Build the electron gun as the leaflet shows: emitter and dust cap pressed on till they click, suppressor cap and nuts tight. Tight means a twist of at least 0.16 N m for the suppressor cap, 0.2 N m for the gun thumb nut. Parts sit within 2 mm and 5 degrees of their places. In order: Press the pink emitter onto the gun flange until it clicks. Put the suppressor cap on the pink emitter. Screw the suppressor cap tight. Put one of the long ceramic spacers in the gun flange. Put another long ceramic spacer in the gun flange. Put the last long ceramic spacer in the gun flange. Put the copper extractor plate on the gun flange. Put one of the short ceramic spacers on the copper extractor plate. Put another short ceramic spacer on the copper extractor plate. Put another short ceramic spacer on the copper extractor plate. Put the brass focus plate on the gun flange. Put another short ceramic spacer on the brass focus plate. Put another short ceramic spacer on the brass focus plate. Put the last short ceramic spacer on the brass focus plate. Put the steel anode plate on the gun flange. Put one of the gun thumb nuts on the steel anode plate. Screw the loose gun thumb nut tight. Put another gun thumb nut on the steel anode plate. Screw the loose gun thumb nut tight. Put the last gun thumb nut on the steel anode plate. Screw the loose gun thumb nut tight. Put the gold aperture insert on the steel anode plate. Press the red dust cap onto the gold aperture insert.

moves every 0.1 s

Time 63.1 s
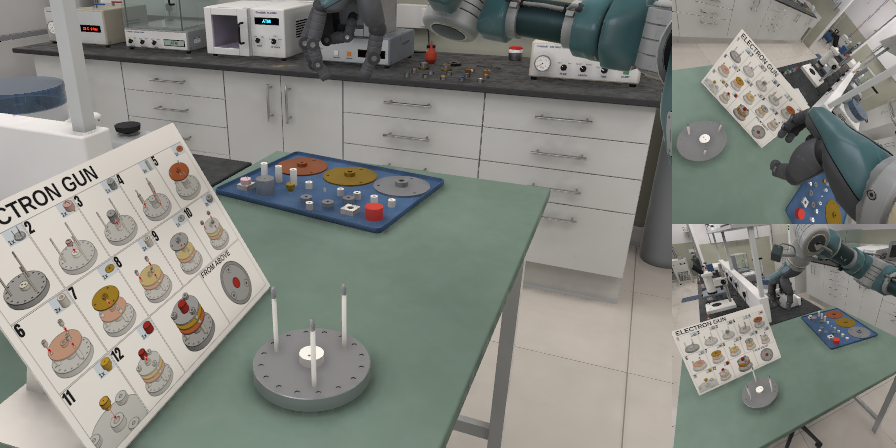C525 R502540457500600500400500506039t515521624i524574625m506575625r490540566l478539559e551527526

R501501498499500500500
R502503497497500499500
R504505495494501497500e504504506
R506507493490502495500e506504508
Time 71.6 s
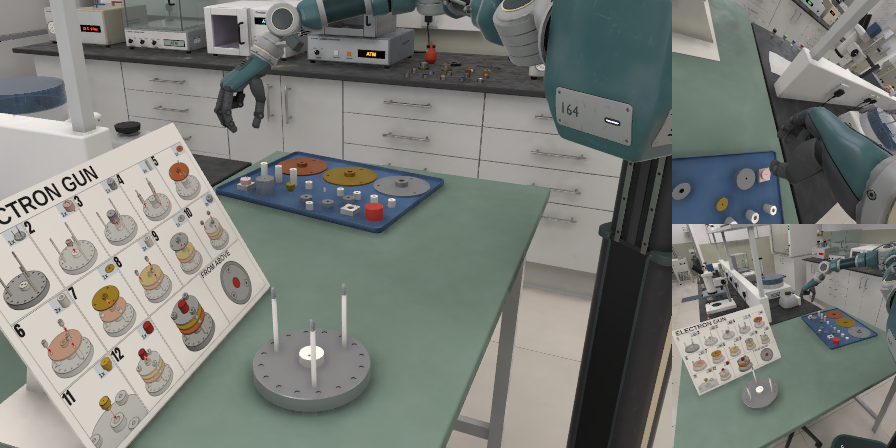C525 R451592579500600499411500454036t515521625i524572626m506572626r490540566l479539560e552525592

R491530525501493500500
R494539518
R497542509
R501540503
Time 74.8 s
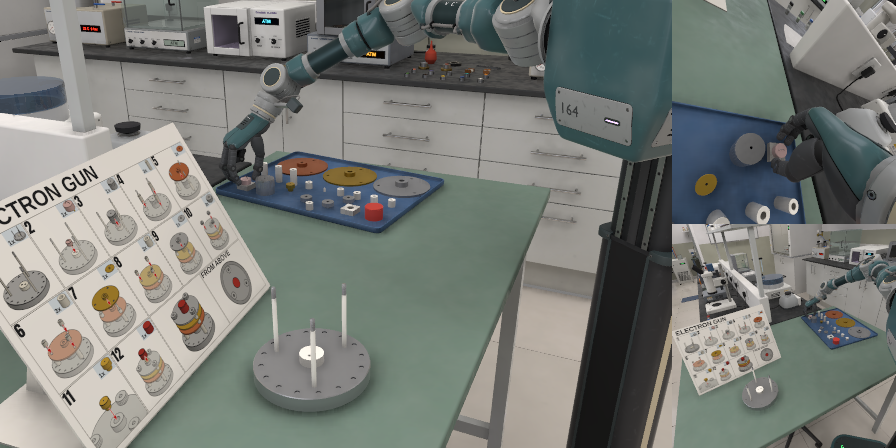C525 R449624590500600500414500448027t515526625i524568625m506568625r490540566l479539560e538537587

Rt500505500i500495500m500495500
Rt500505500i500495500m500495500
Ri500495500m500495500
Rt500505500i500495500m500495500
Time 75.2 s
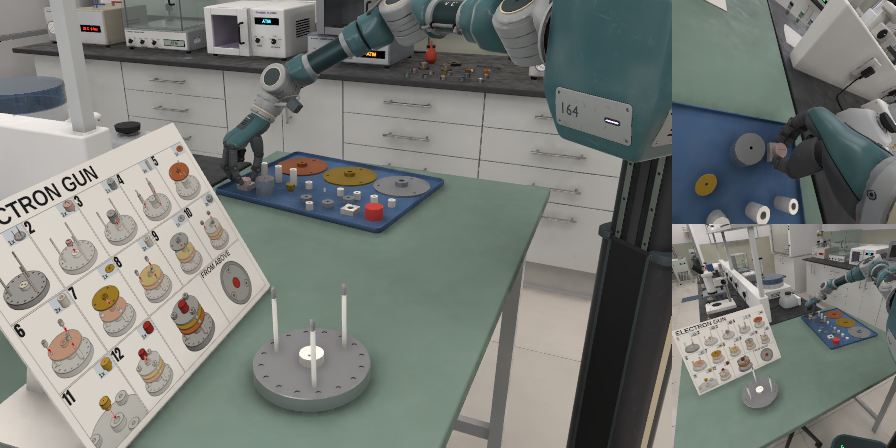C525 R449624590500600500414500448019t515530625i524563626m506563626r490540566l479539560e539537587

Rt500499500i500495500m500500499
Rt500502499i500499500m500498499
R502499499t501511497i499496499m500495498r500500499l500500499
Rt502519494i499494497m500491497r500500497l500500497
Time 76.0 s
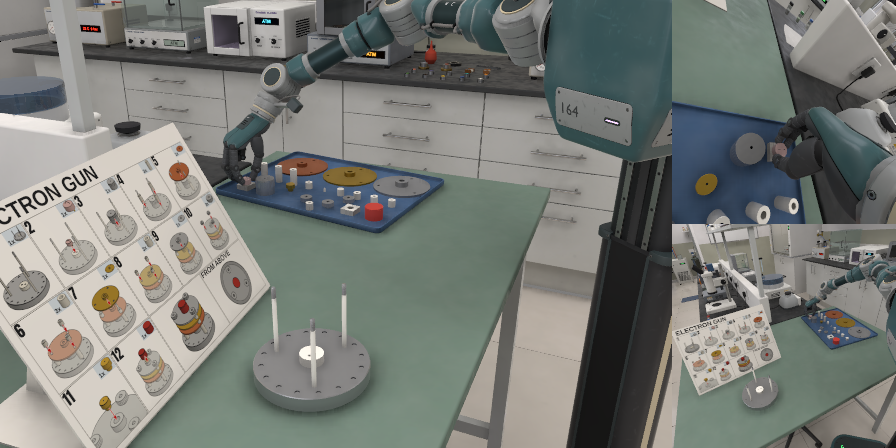C525 R449624590500600500414500448015t516532624i524561625m506563626r490540562l479540556e539536587

Rr500500497
Rt501515495r500500497l500500498
R502493499
R502484499r500501497l500500498
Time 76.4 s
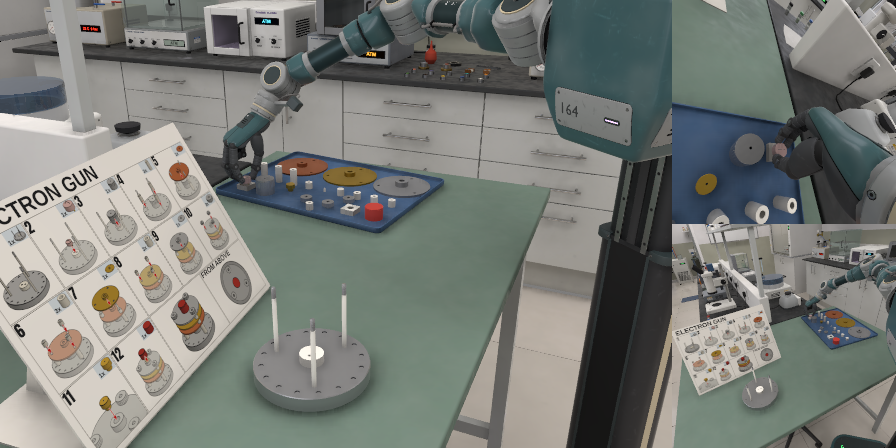C525 R449623590500600500414500448015t516531624i524561625m507562626r490540559l479540553e539536587

R501472499
R501459498
R503451494r500501499l500501499
R505449486
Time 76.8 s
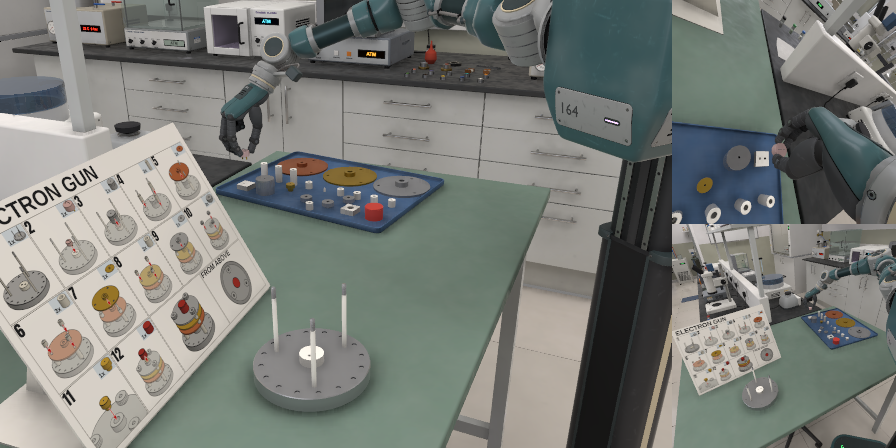C525 R450605588500600500414500449015t516531624i524561625m507562626r490541557l478541552e545531590

R507455476500499500500
R509466467500496500500m499491496r499501499l500501499
R510478462500491500500e507500503
R509488463499485500500t501517495i498492498r499501499e501503500
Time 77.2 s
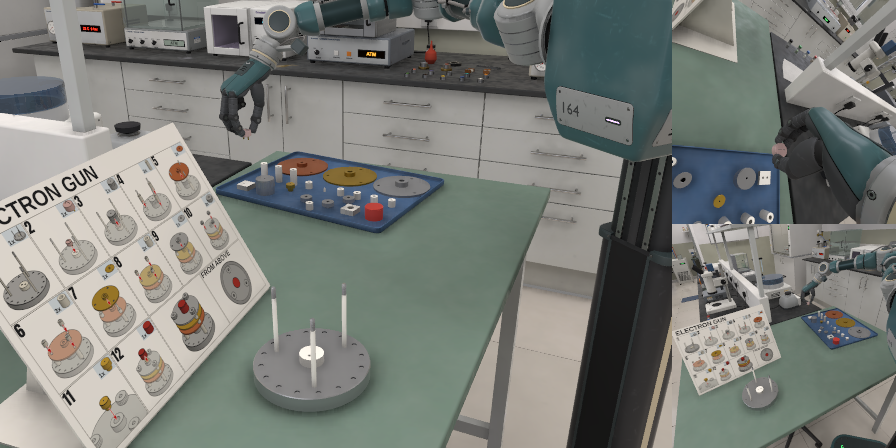C525 R453592574500600501420500440015t516531624i524561625m506562626r490542556l478542551e552526592

R510494460499482500500e496504499
R513498453500483499500t501519494i498491497m500490496
R513498446500484500500r500501500
R514499445500484500500
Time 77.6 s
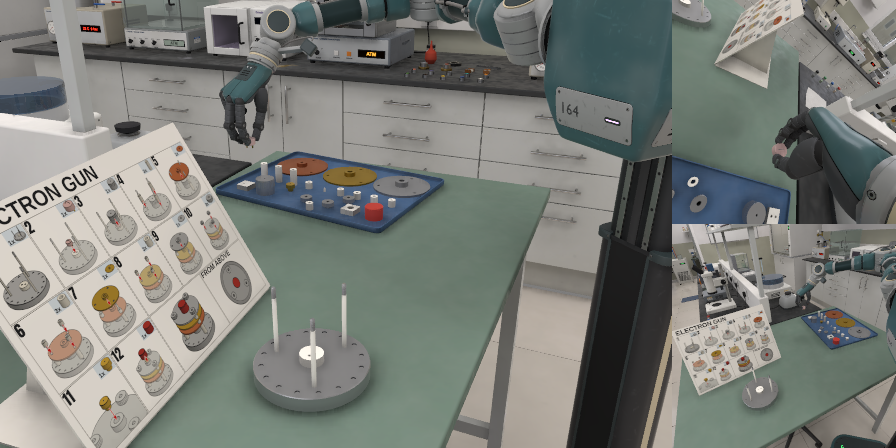C525 R458591554500600501438500422015t515532624i524561625m506562626r490543556l478542551e550527592

R514500445499484500500
R514500445499484500500
R515500446500485500500
R515499445500485500500
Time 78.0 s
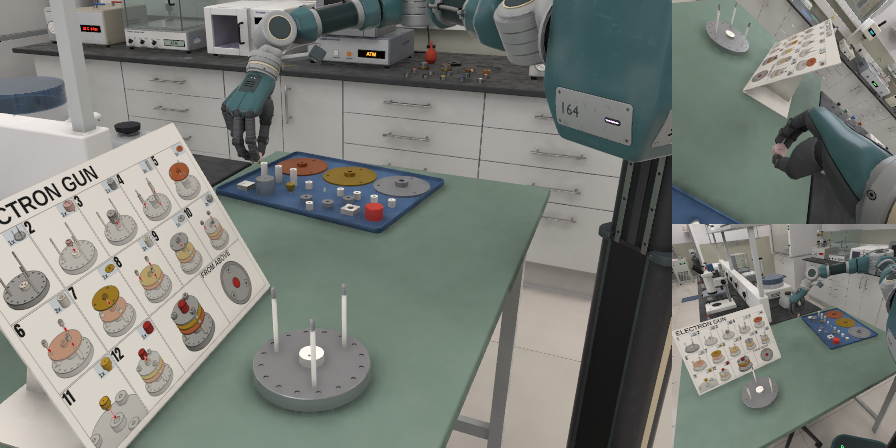C525 R464591530500600501458500409015t515532624i524561625m506562626r490543556l478542551e545530590

R515499445499484500500
R514499445499484500500
R514499445500485500500
R515499445500485500500
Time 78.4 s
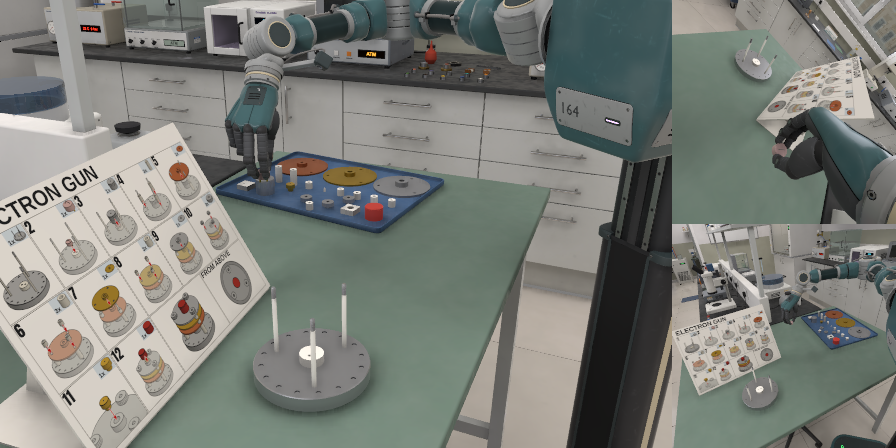C525 R469591506499600500481500402015t515532624i524561625m506562626r490543556l478542551e534536584

R515500446499484500500
R515500446499484499500
R515499446500485500500e469515472
R515499445500485500500e468513467
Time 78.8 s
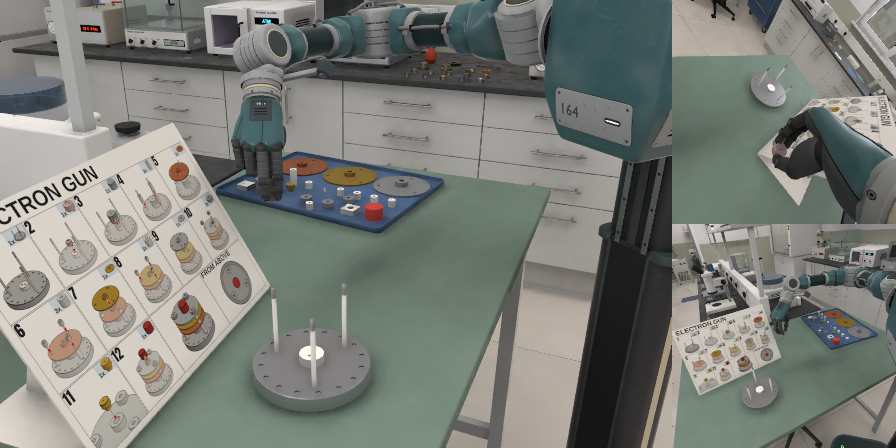C525 R475591482500600500504500400015t515531624i524561625m506562626r490543556l478542551e521544574

R515499445500485500500e469513464
R515500446500485500500
R515500446499485500500
R515499446499484500500
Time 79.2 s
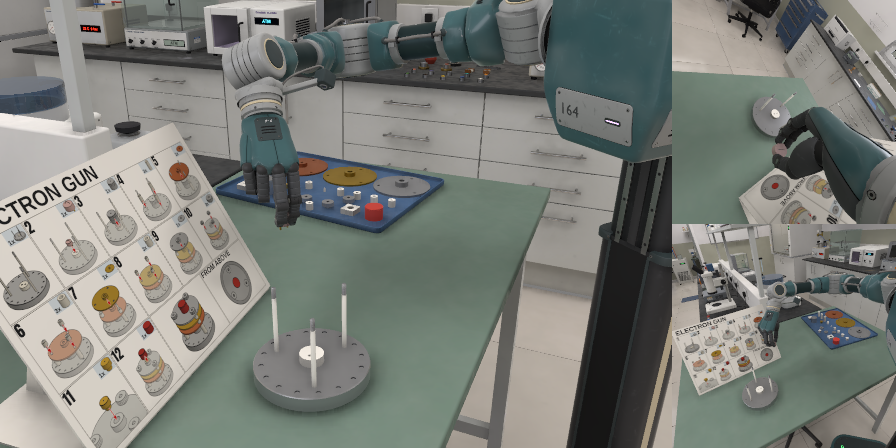C525 R481591458500600500528500404015t515531624i524561625m506562626r490543556l478542551e508550556

R514499446500484500500
R514500446500485501500e479504449
R515500447499485501500
R515499449499484500500t501522493i498490497m500489495
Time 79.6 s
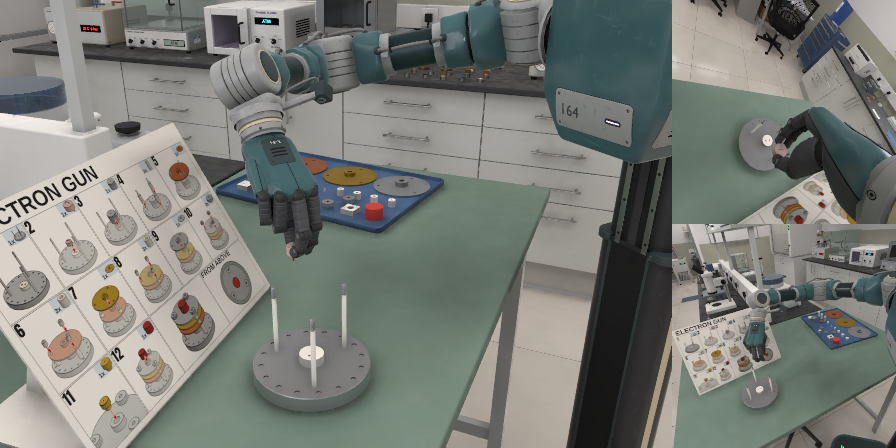C525 R486591435500600500550500413015t515532624i524561625m506562626r490543556l478542551e498553534

R513500455500486500500
R510502463500489501500
R508506475500494501500m499488495
R505510487500498500500
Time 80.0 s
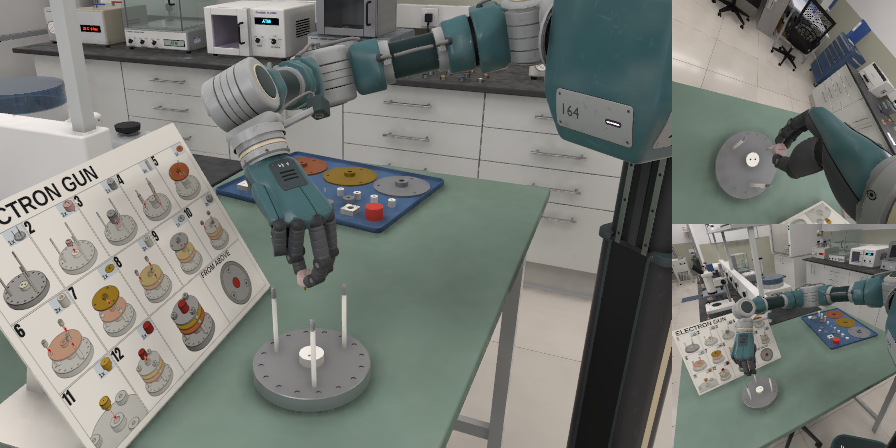C525 R490593421500600501561501421015t515532625i524561625m506562626r490543556l478542551e496554516

R503509495t501518494i499491497m499490496
R501504498
R501501499
hold
hold
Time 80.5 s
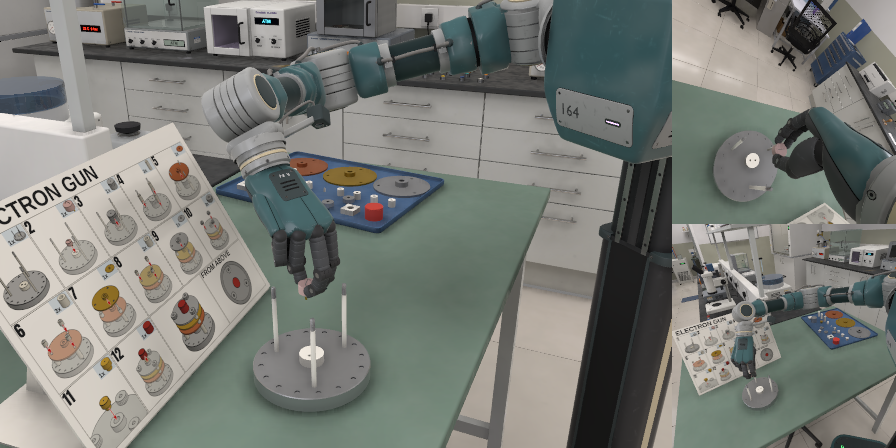C525 R490595420500600500561500421015t515532625i524561625m506562626r490543556l478542551e496556514

hold
Rt501519493
R502500501
Rt501520493m500489495
R501500500i498490496
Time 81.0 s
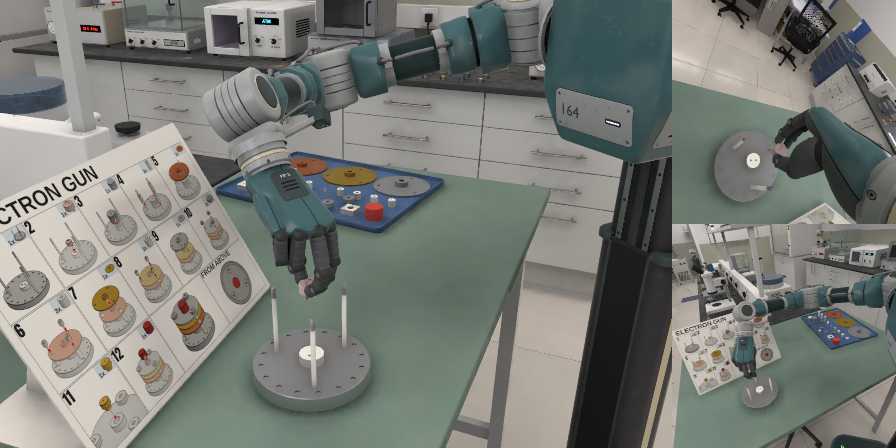C525 R490595420500600500561500421015t515532624i524561625m506562626r490543556l478542551e496556515

Rt501521493
hold
hold
hold
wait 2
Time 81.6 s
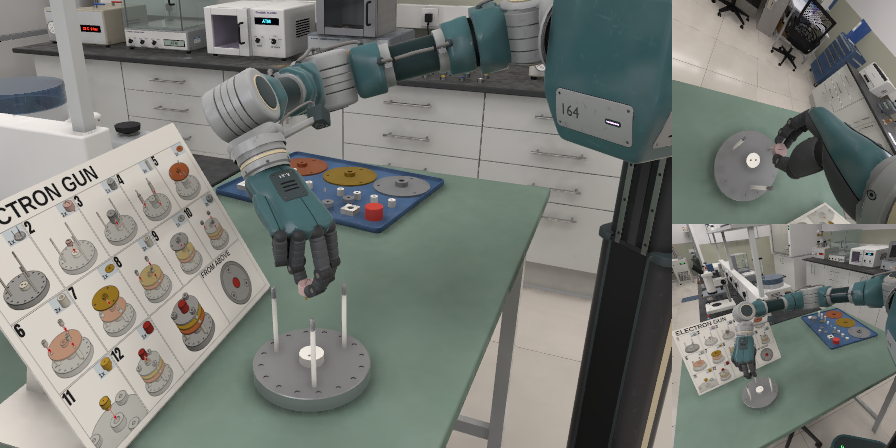C525 R490596420500600500561500421015t515532624i524560625m506562625r490543556l478542551e496556515

R502506504
R503514507500499500500
R503522506
R502526502e503509502
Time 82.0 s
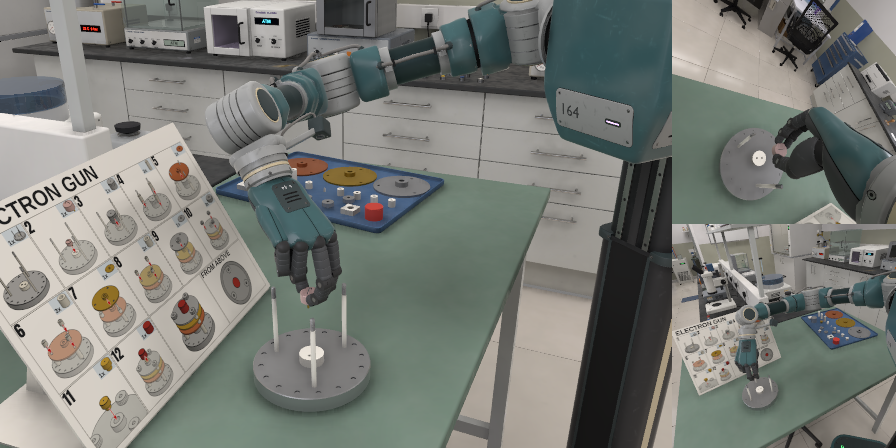C525 R490601422500600500562500422015t515532624i524560625m506562625r490543556l478542551e497559517

R501529500
R501528499
R502524500
R502518500
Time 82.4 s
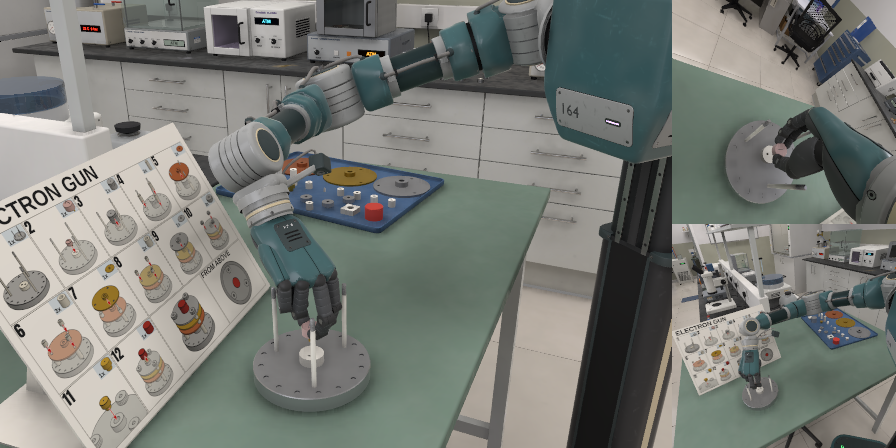C525 R490613422500600500562500422015t515532624i524560625m506562625r490543556l478542551e498563517

R502510500
hold
hold
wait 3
R501500499
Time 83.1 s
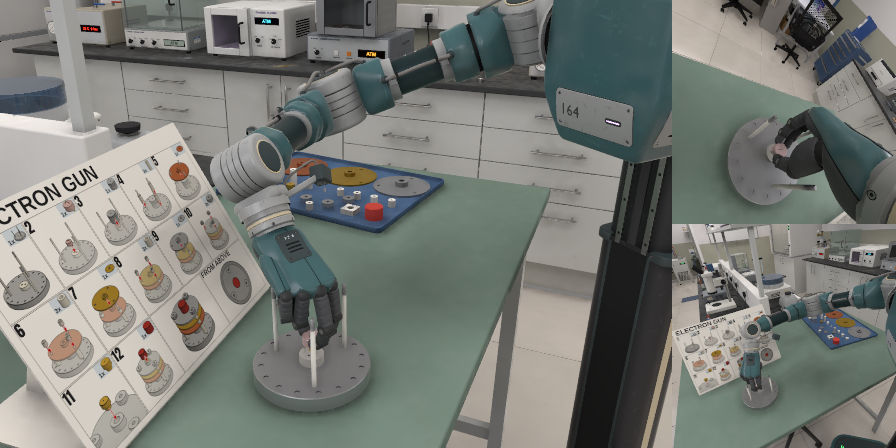C525 R490616423500600500562500422015t515532624i524560625m506562625r490543556l478542551e499565516

R501502498500501500500
R501503498
R501503499t502522492
R501503500
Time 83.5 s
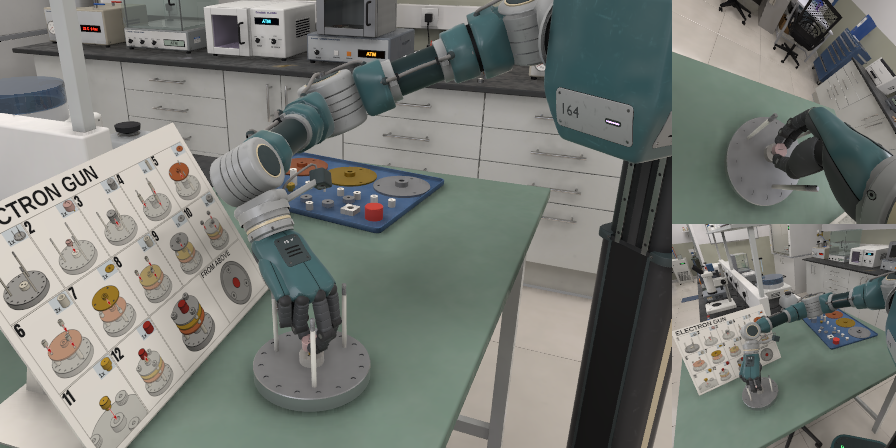C525 R490617422500600500561500421015t515532624i524560625m506562625r490543556l478542551e499565516

R502504500
R502504500
R501504500
R501503500
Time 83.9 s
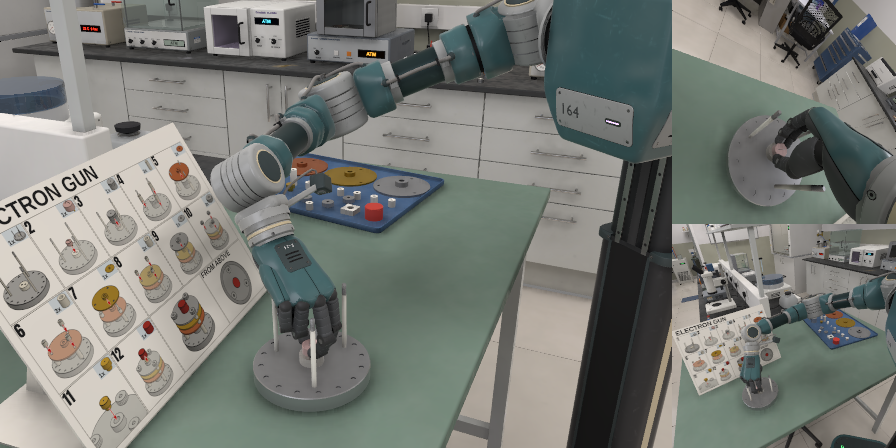C525 R490619422500600500561500421015t515532624i524560625m506562625r490543556l478542551e499566516

R501503500
R501503500
hold
R501500499
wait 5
R502499500
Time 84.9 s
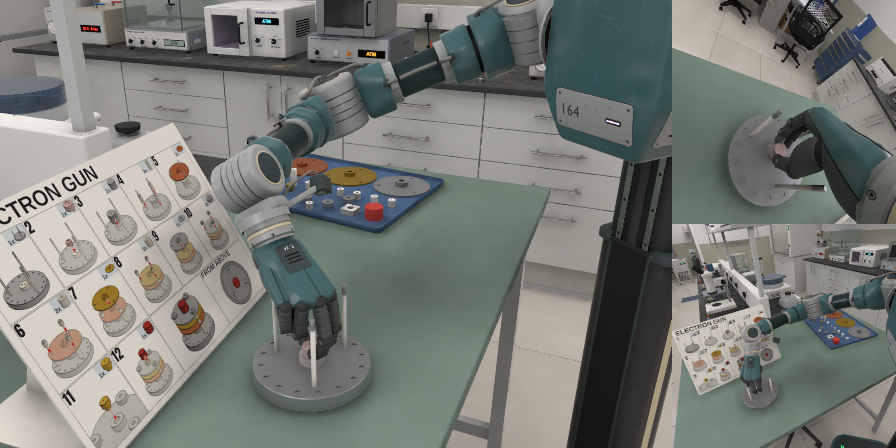C525 R490619422500600500561500421015t515532624i525560625m506562625r490543556l478542551e499566516

hold
hold
hold
hold
hold
hold
R501498499
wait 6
Rt501511497i498495499m500494498
R502499499t499500500i500499500m500499500
Rt500499500i500501500m500501500
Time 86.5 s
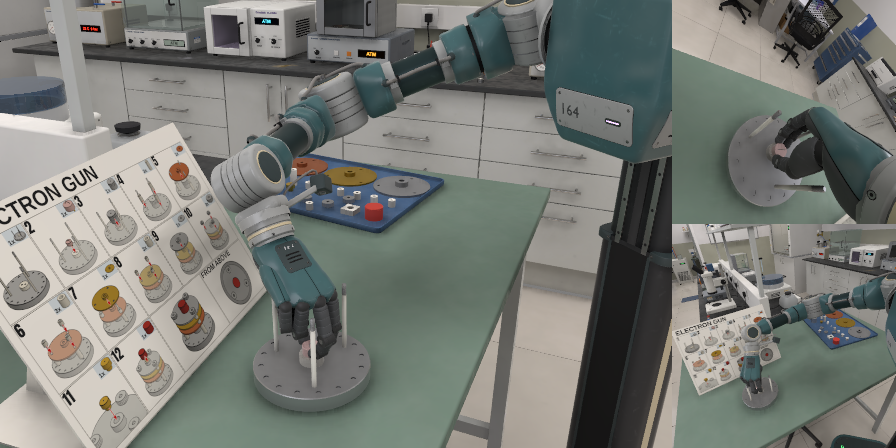C525 R490619422500600500561500421017t515530625i524561625m506562626r490543556l478542551e499566516

Rt500499500i500502500m500502500
R501500500t500499500i500503500m500503500
Rt500498500i500503500m500503500
Rt500492500i500508500m500507500r500498503l500499503
Rr500499503
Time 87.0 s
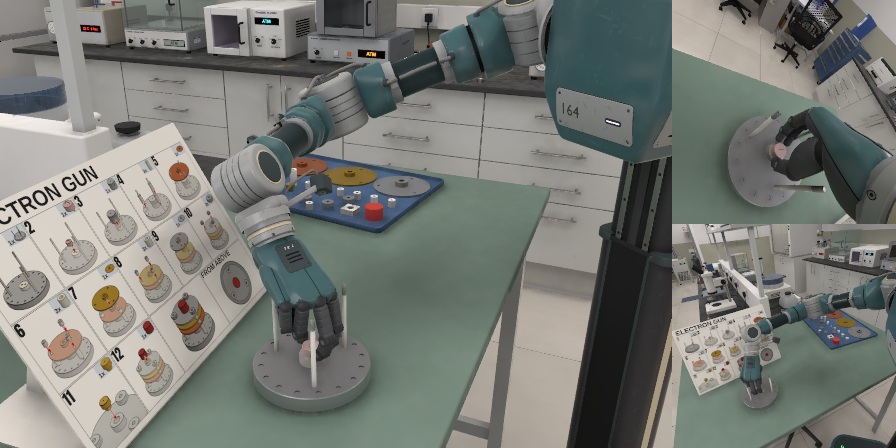C525 R490619422500600500561500421028t515525625i524567625m506568626r490542557l478541552e499566516

Rt500495500r500498507l501498506
Ri499502500r500500504l501499504
R501499500t500501500r500499503l500500503
R501491500r500500502l500500502
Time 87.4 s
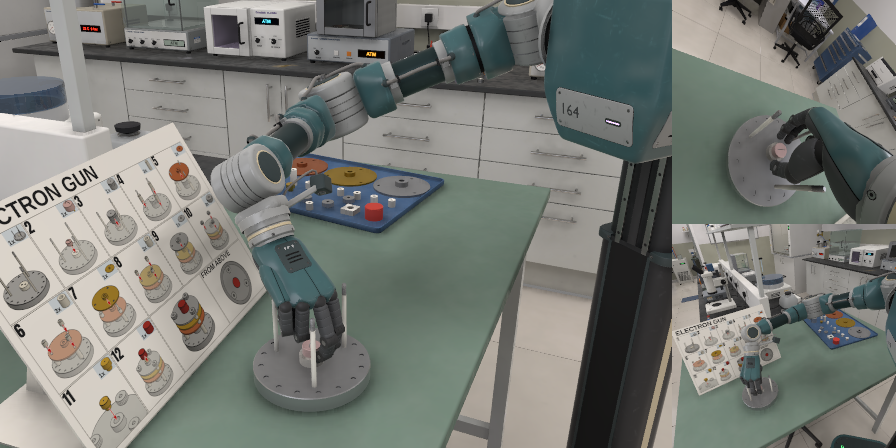C525 R490619422500600500561500421034t515522625i524571625m506571626r490541562l478540557e499566516

R501481500r500500502
R502468499r500500502
R502459499r500500502l501500501
R502456499
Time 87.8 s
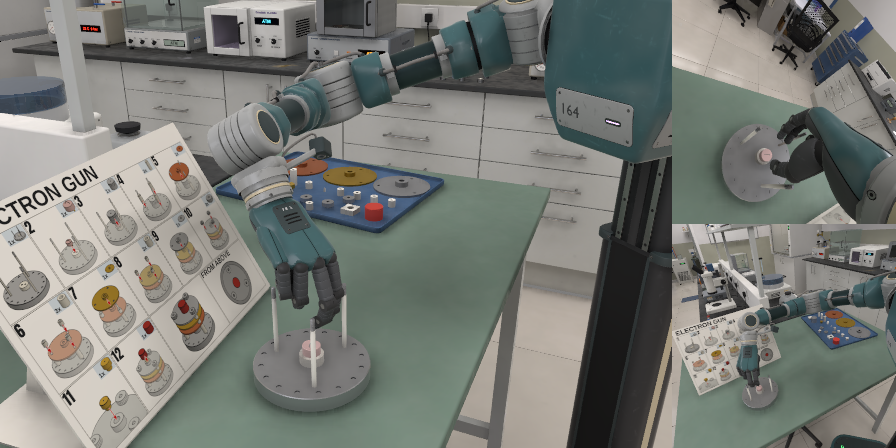C525 R490604422500600500561500421034t515522625i523571625m506571626r490541565l478540558e498561517

R502460499r500499501e494481499
R501470499r500499501l500499501e495483498
R501480500e498491500
R501490500e499496499
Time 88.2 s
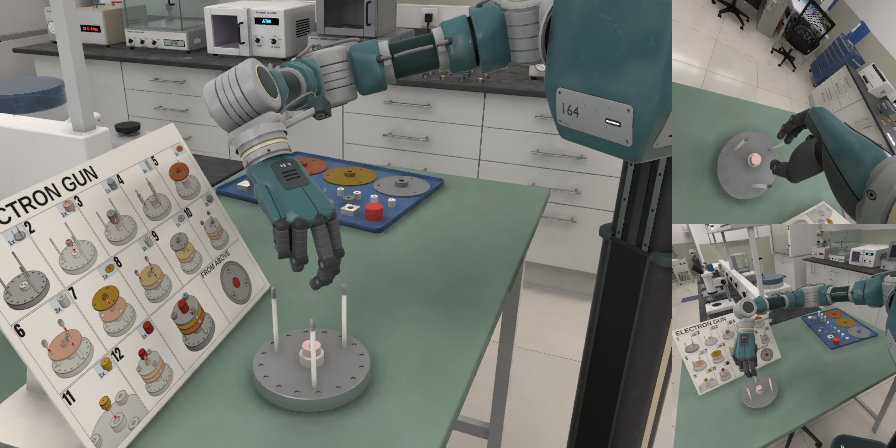C525 R490592422500600500561500421034t515522625i523571625m506571626r490540566l478539560e496555516

hold
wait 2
Rt500499499i500501500
R502499500t499494501i499509502m499493495
Rt499482501i496521502m499478480
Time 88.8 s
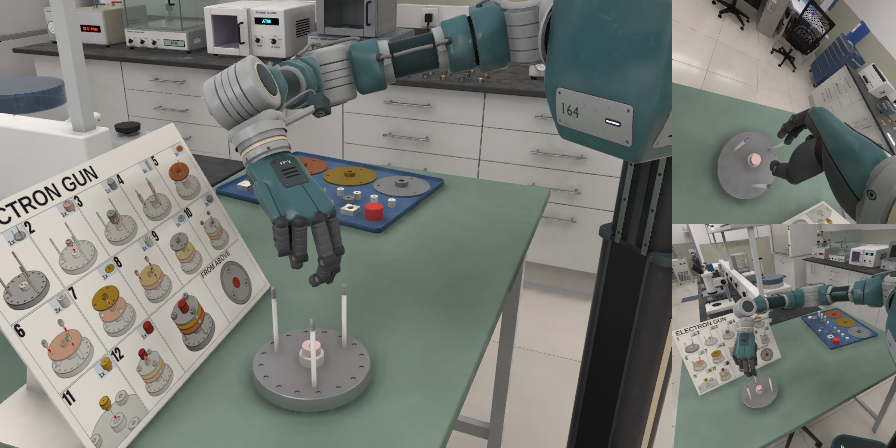C525 R490592422500600500561500421037t515519625i523576627m506567623r490540566l478539560e496554516

Rt500472500i496529499m499475465
Rt501472497i495525496m500481459
Rm500493470
Rt500491498i496507498m501498487
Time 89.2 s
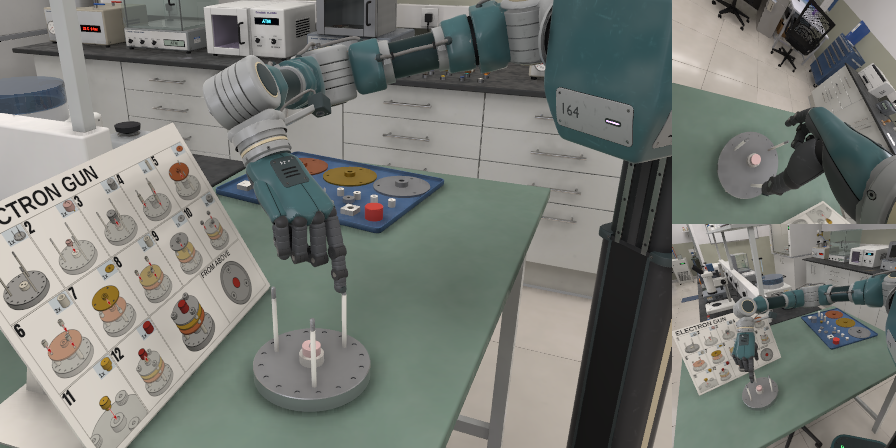C525 R490592422500600500561500421069t515490623i518604624m505544579r490540566l478539560e496554517

Rm501499494
Rm501500496
Rt500503501i499499500
R502500505500502500500t500511501i499494502
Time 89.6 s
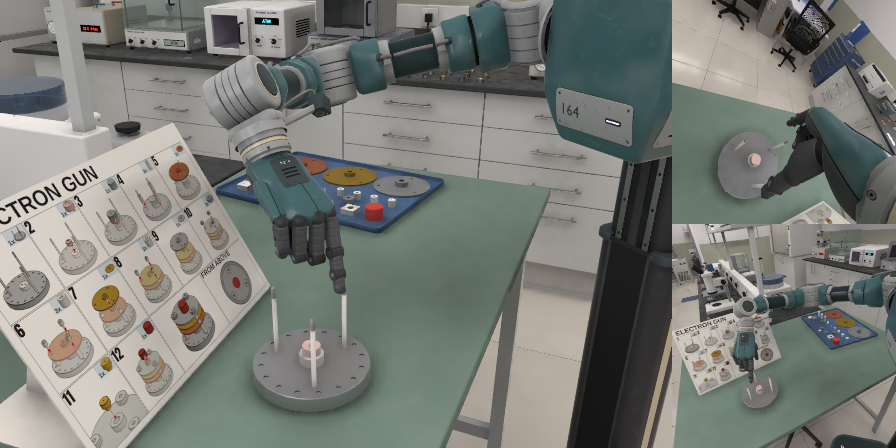C525 R490592422500600500561500421070t515489623i515605624m506544574r490540566l478539560e496554517

R501500515500505500500t500511501i500489502
R500499529500509501500t500511500i500485501
R499499543500513501500t500511500i500487500
R500499551500515500500t500512500i500490499
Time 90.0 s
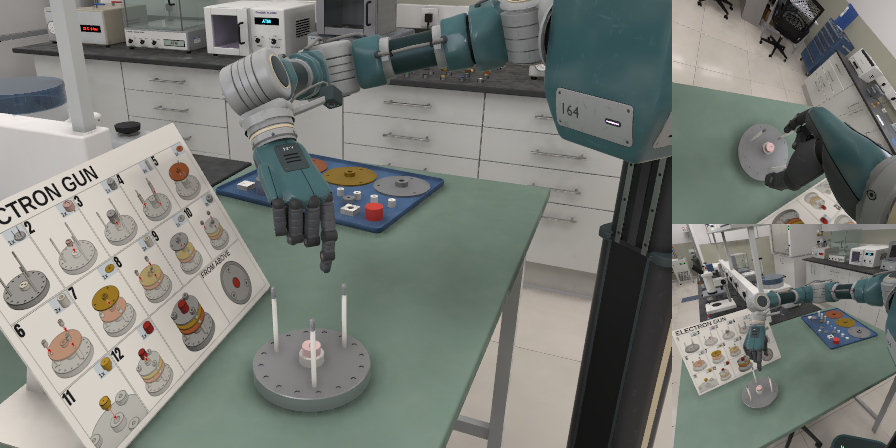C525 R490592437499600500548500412047t515504624i515589625m506544574r490540566l478539560e498554531

R500499553500516500500t500507500i500495500
R499500552500516500500t500505500i500494500
R499500552500516499500t500506500i500493500r500500499e526487554
R499500552501516499500t500502500i500498500r500501500
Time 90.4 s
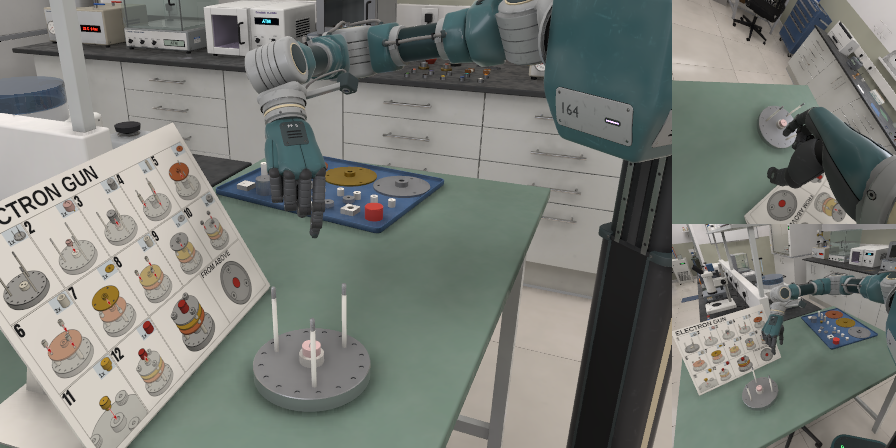C525 R489592461500600500525500403035t515512624i515581625m506544574r490540566l478539560e508551556

R500499553501516500500t500506500i500494500r500500499l501500499
R499499553500516500500t500498500i500502500r500500501l501500500
R499500553500516500500
R498500553501516500500
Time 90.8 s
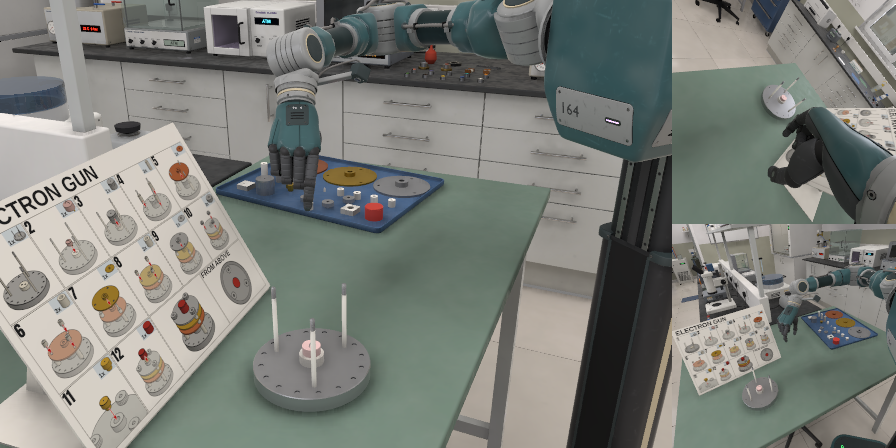C525 R488592485500600500500500400036t515512624i515582625m506544574r490540566l479539560e524543577

R496499552501516500500
R494499552500517500500
R492499552500517500500
R490500552500516500500
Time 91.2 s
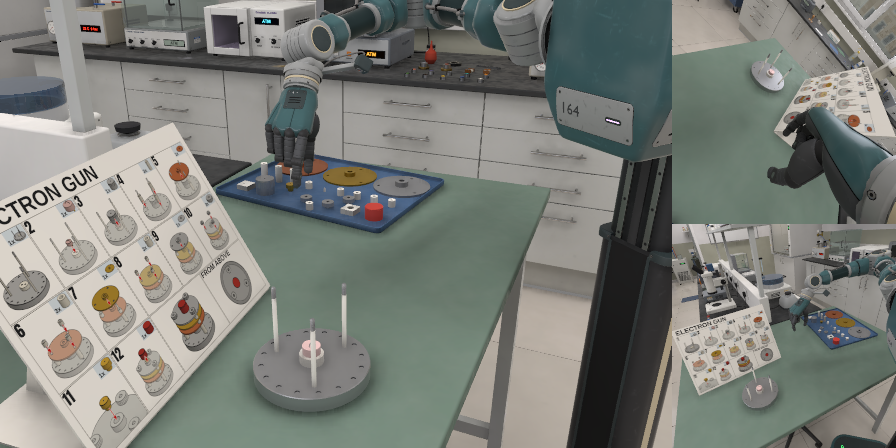C525 R485592508500600499474499403037t515511624i515582625m506544574r490540566l479539560e543531589

R488500551500516500500e532482512
R487499551501516500500
R485499550501516500500
R484500550501517500500
